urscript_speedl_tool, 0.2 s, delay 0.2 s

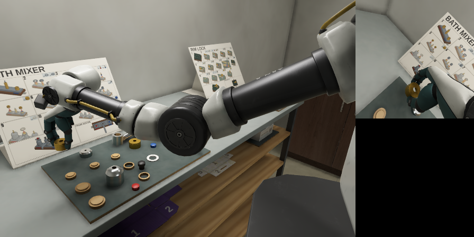R -332 355 629, 0 100 0, -87 0 49, 33, tips 15 23 124, 24 72 125, 7 71 125, -10 40 58, -21 40 53. Base. Camera 434, 1 39 92, 100 -2 0

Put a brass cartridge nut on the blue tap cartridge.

speedl(in_tool([0.000, 0.000, 0.000, 0.00, 0.00, 0.00]), a=5)
rq_move(207)
set_thumb([0.000, 0.000, 0.000])
set_index([0.000, 0.000, 0.000])
set_middle([0.000, 0.000, 0.000])
set_ring([-0.005, 0.003, -0.004])
set_little([0.000, 0.000, 0.000])
set_base([0.000, 0.000, 0.00])
